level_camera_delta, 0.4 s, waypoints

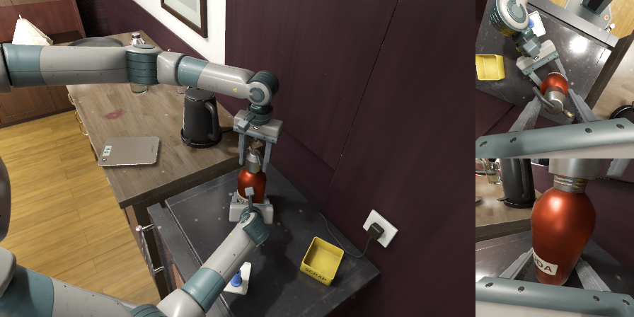R 78 805 679, 4 51 86, 100 0 -4, 89. L 77 635 673, 0 100 0, -92 0 40, 65. Base. Camera 855, 3 68 74, 100 -4 0

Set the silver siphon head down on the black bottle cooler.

R500500500500500499490 L500500500500485500474 B500500500
